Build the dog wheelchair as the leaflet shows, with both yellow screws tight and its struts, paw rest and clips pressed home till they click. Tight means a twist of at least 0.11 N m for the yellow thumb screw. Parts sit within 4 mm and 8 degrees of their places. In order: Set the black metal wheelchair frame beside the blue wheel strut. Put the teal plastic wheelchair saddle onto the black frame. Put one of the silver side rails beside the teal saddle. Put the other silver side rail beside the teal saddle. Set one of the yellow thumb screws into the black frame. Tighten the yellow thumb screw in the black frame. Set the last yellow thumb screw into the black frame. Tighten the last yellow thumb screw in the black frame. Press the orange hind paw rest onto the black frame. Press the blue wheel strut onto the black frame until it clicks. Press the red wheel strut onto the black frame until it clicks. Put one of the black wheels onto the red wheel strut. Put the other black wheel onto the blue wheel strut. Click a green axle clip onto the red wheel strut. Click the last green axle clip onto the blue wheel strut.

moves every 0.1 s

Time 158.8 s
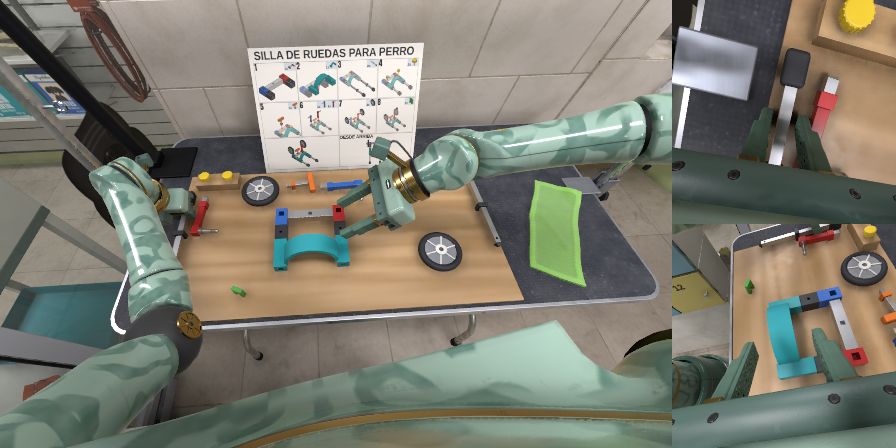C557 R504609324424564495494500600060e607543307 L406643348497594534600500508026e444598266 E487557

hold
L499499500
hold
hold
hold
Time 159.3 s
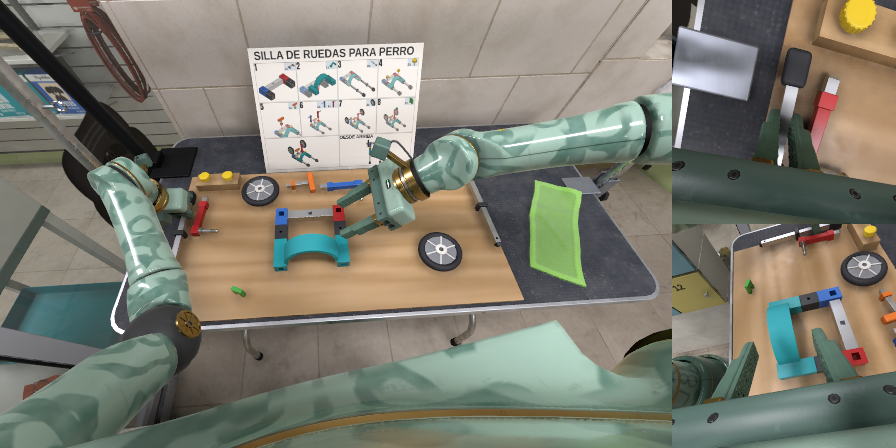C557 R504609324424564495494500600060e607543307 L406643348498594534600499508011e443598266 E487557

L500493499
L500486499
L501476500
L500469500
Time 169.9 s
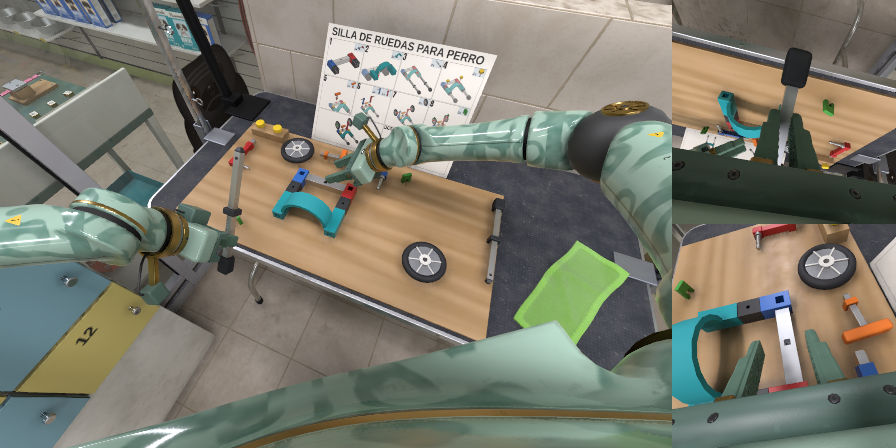C557 R499629373430565530539500592046e586558316 L449615314523588541409505540011e376541261 E487557

L496508495497499508500
L498504497
hold
L500499500500500500500
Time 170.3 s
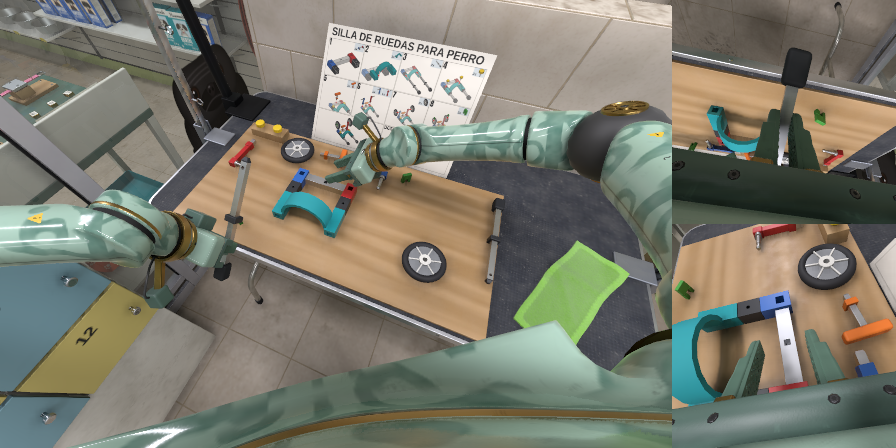C557 R499629373430565530539500592046e586558316 L447618313516591539408500539011e378541264 E487557

hold
R500501500
R498505501
R495511502501500501500
R493518503
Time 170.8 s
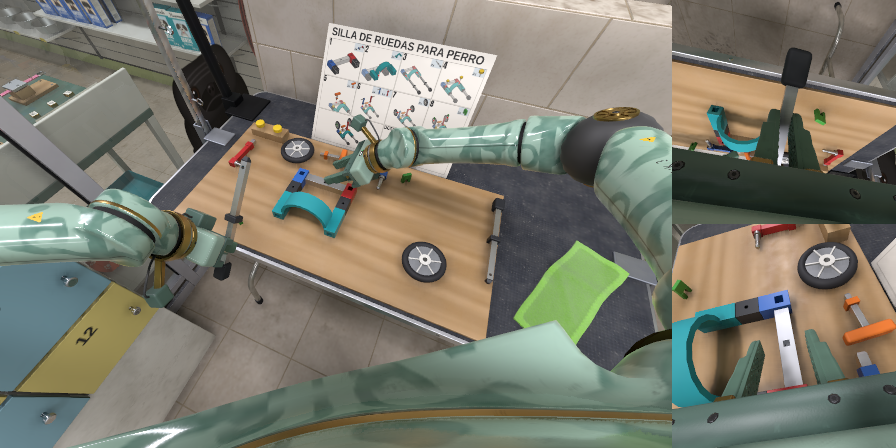C557 R498631374430564530539500592046e584561316 L447618313516591539408500539011e378540264 E487557

R491522504
R492520504
R494516502
R496511501
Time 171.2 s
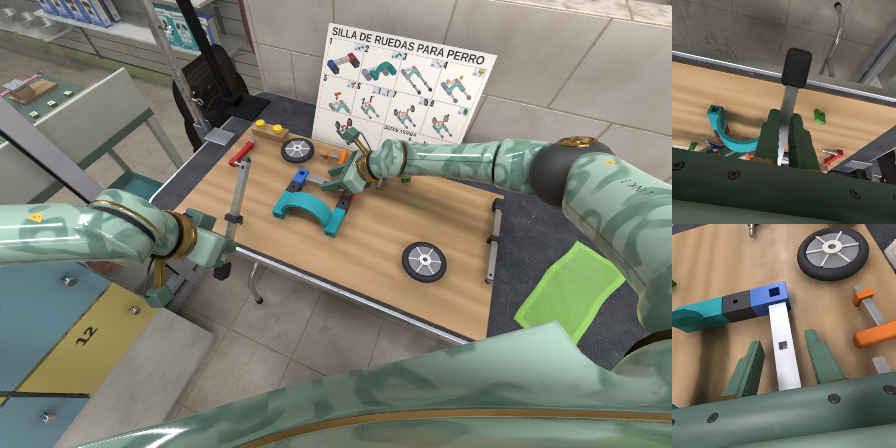C557 R495640375429564530539500592046e578570314 L447618313516591539408500539011e378540264 E487557

R498507501
R499503501
hold
hold
R500500499500500500460
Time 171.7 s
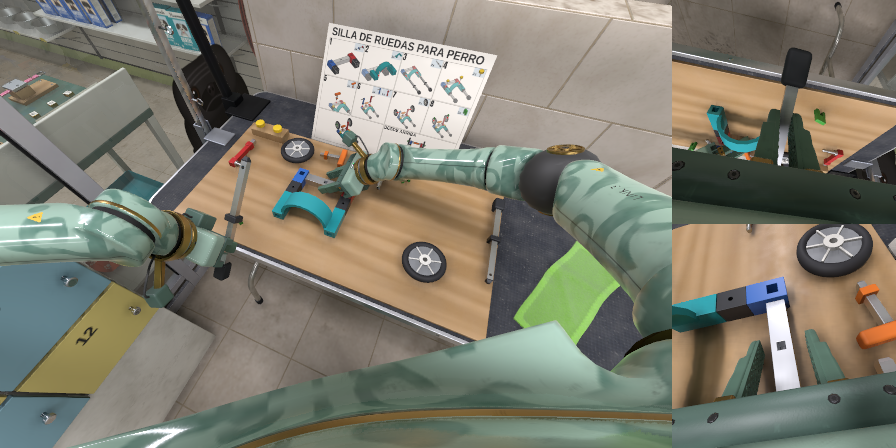C557 R494642375429564531539500592046e576572313 L447618313517591539408500539011e378540264 E487557

R500500500500500500460
R500500500500500500460
R500499500500500500479
hold
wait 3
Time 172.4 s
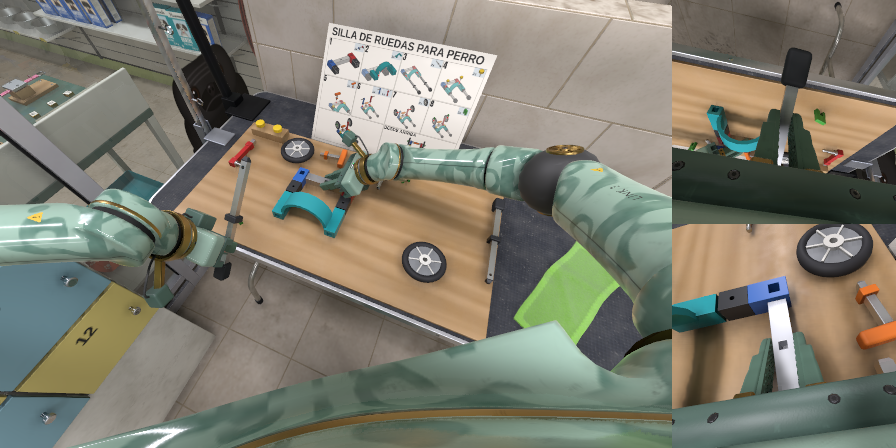C557 R494642376429564531539499592022e576572313 L447618313517591539408500539011e378540264 E487557

L500504498496500502500
L499508496492500503500
L499512495488499505500
L498516494484499507500
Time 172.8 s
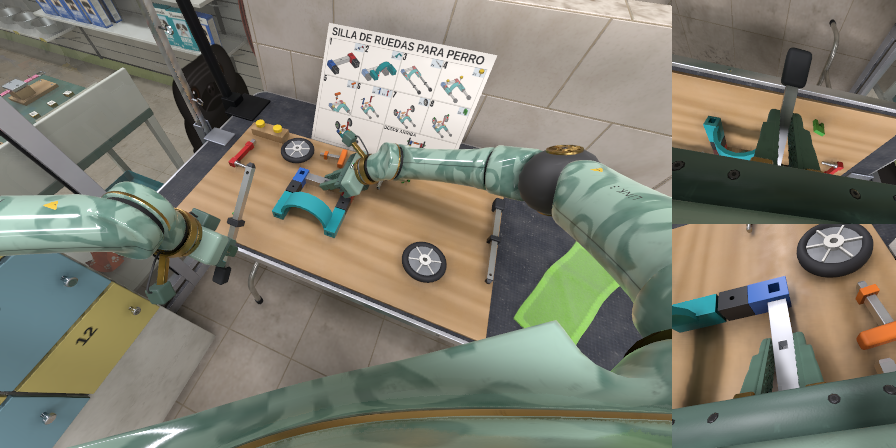C557 R494642375429564531539499592022e576572313 L447620312514594532408500539011e381539268 E487557

L498517493483500508500
L498516493483500508500
L498516493483499508500
L498516493483499508500
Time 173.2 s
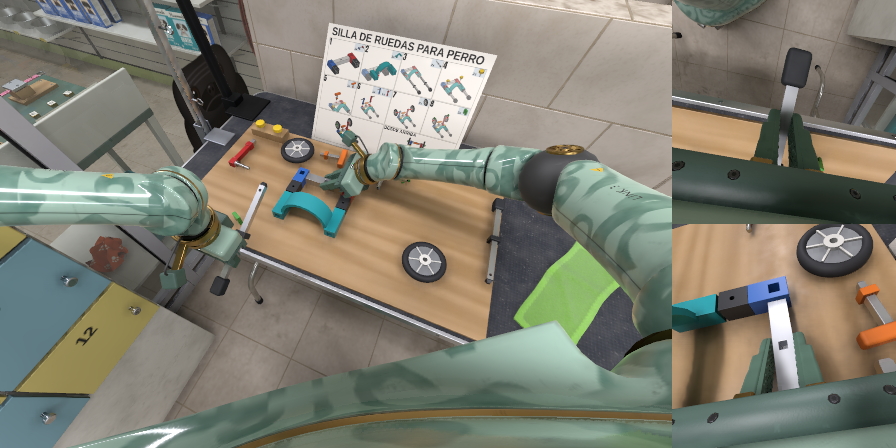C557 R494642376429564531539499592022e576572313 L446628309501600504407500538011e390538277 E487557

L497516493483499507500
L497515493483499507500
L498514493483499508500
L499515494485499507500
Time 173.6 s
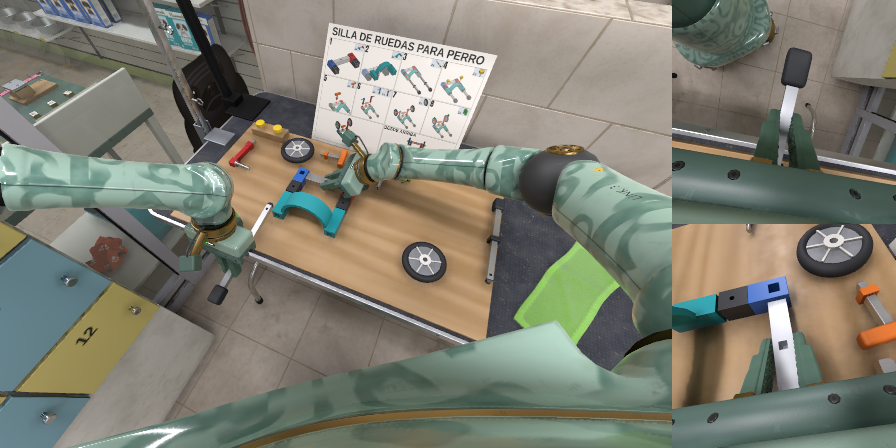C557 R494642376429564531539499592022e576572313 L445635307491597477407499536011e401542285 E487557

L500516497489499505500
L500516499494500503500
L500513501
L501510502500500500500
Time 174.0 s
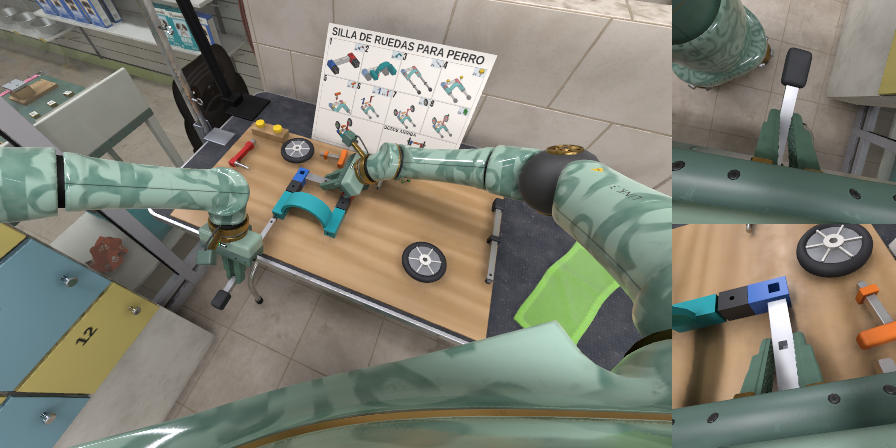C557 R494642375429564531539499592022e576572313 L445642306486593467407499536011e408548288 E487557

L501506501500500500500
hold
hold
hold
L500498500
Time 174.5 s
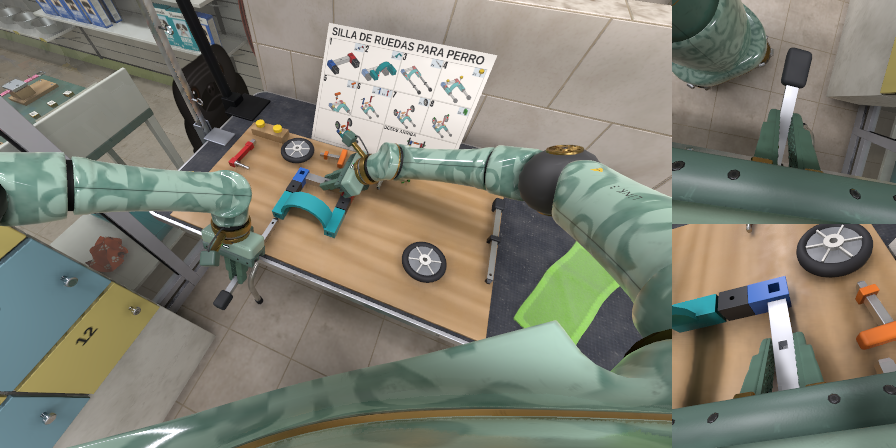C557 R494642376429564531539500592022e576572313 L445644307486593467407499536011e409549288 E487557

L501498502
L501499503500499500500
L502500504
L502500504
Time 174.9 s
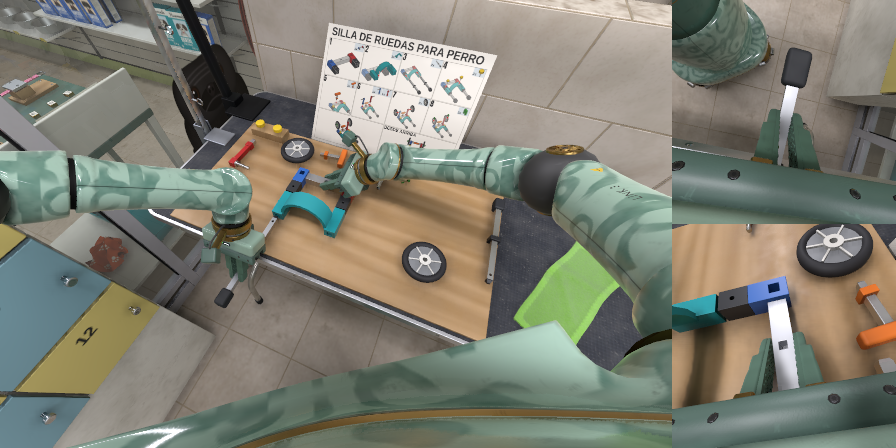C557 R494642376429564531539500592022e576572313 L446643308486593466406499535011e409549288 E487557

L502500504
L502500504
L502499505
L502499505
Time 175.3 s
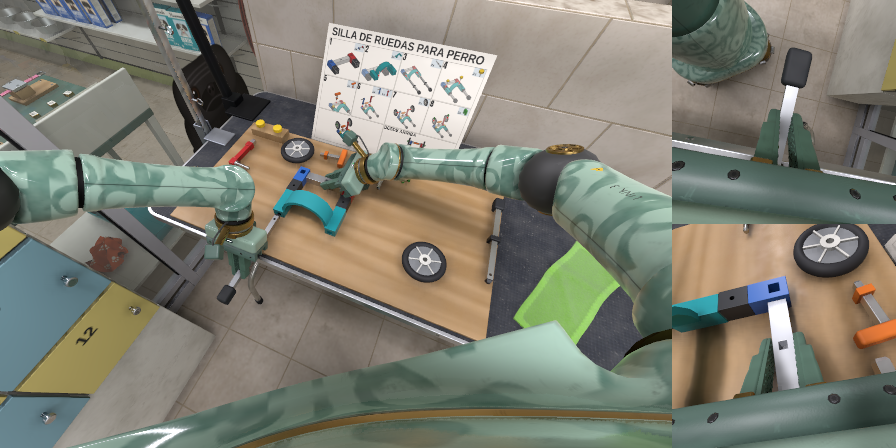C557 R495642376430564532541499591022e576572314 L446644310486593466406499535011e411550289 E487557

R499499499500499500500 L500500498
R499500498500499500500
hold
hold
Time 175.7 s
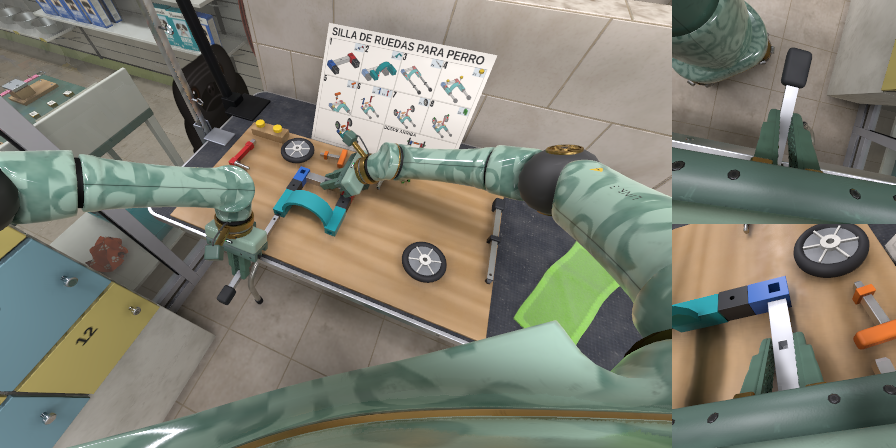C557 R494642376430564531540499592022e576572313 L446644309486593466406499535011e411550289 E487557

R500499499
hold
L500499499
L499499498
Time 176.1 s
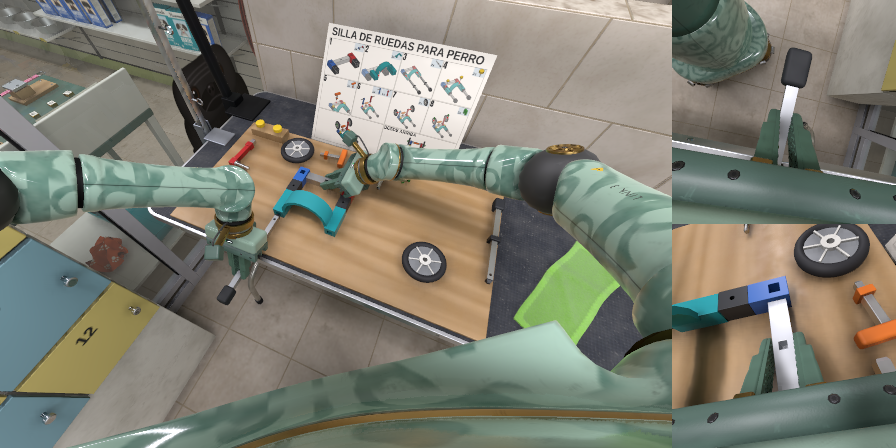C557 R494642376430564531540499591022e576572314 L446644309486593466406499535011e411550289 E487557

L498498498
L498498499501500500500
L499498500
hold
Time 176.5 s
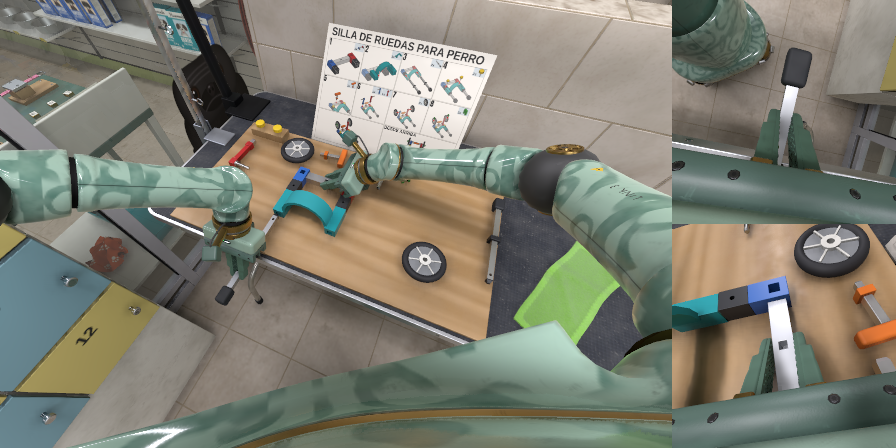C557 R494642376430564531540499592022e576572314 L445643309486593467406499535011e410549288 E487557

L500499499500501500500
hold
L500499500
hold
L501499502
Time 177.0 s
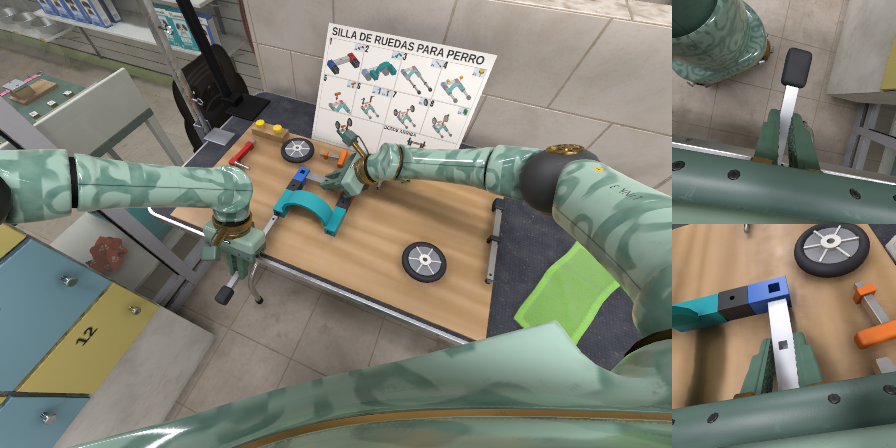C557 R494642376430564531540499592022e576572313 L445643309486593467407499536011e410549289 E487557

L501499503
L502500503
L502500504
L502499504
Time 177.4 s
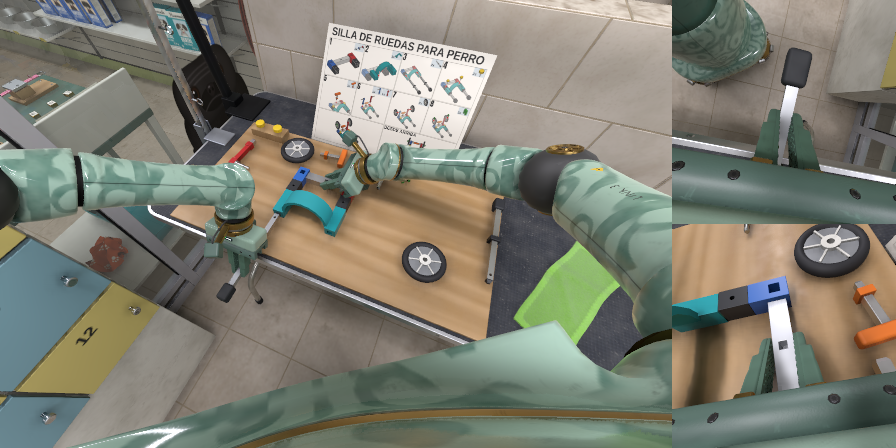C557 R494642376430564531540499591022e576572314 L446643311486593467407499536011e411550289 E487557

L502499504
L502500504
L501500504
L501500503
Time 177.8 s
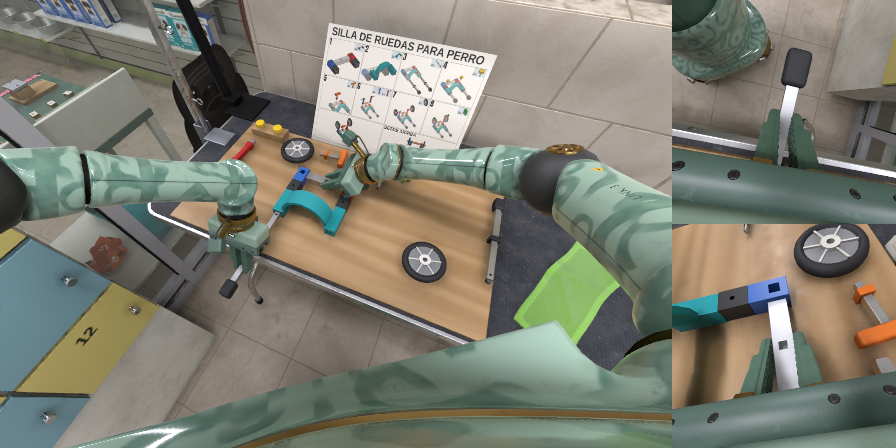C557 R494642376430564532540499591022e576572314 L447643313486593467407499536011e412550290 E487557

L501499503
L501499503
L501499502
L501500501
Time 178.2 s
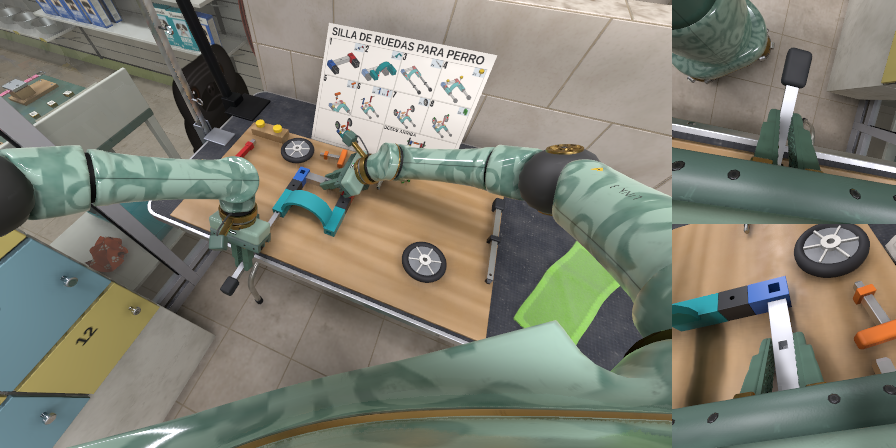C557 R494642376430564532540499592022e576572314 L447643314486593467407499536011e413551290 E487557

hold
hold
L500499499
L501499502
L503499508
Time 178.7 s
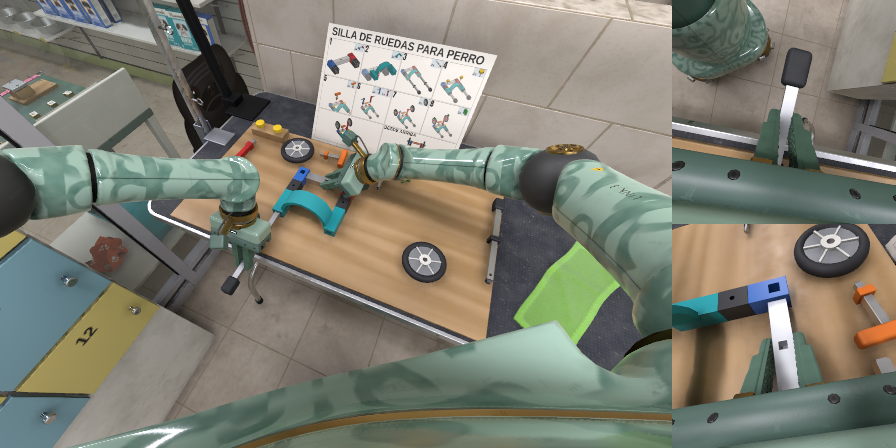C557 R494642376430564532540499591022e576572314 L447643315486593467407499536011e414551290 E487557

L506499514
L508500518
L508500518
L506500516500500500500
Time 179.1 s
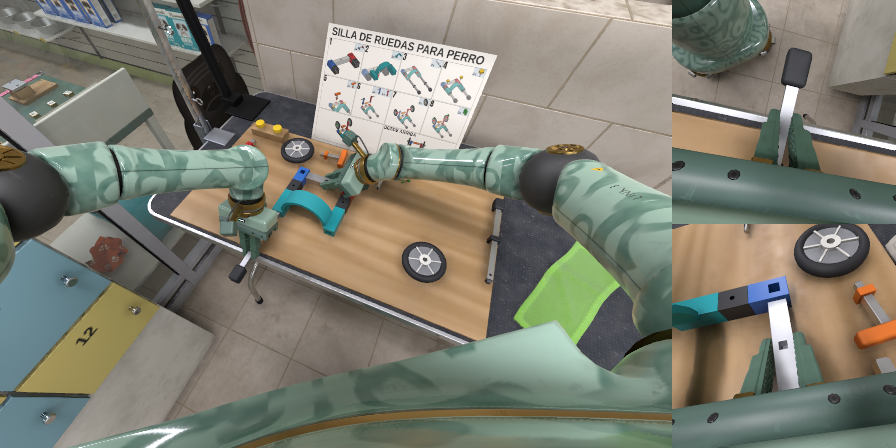C557 R494642376430564531540499592022e576572314 L450643322486593467407499536011e421553292 E487557

L504500511
hold
hold
hold
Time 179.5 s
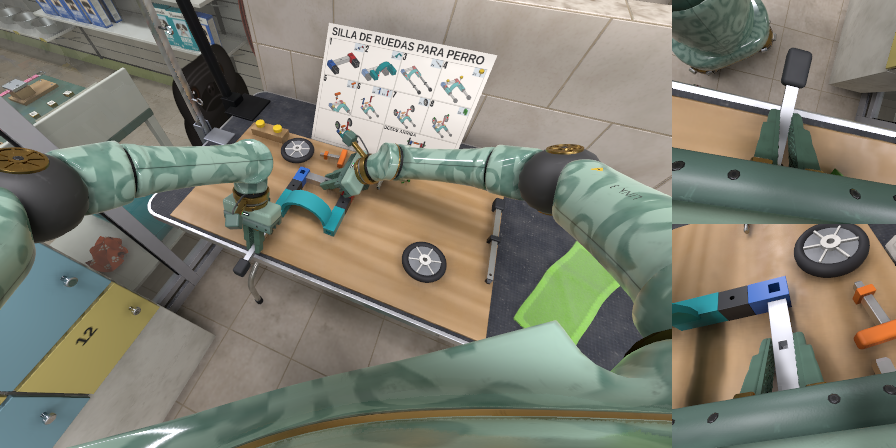C557 R494642376430564532540499591022e576572314 L451643325486593467407499536011e424554292 E487557

L500499500
L501499502
L501499503
L502500503
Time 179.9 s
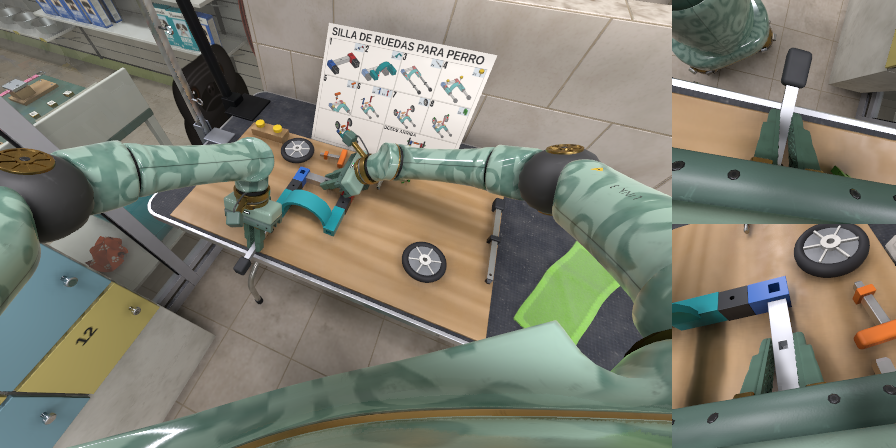C557 R494642376430564532540499591022e576572314 L452643326486593467407499536011e425555292 E487557

L502500504
L502499504
L502499504
L502499504500499500500
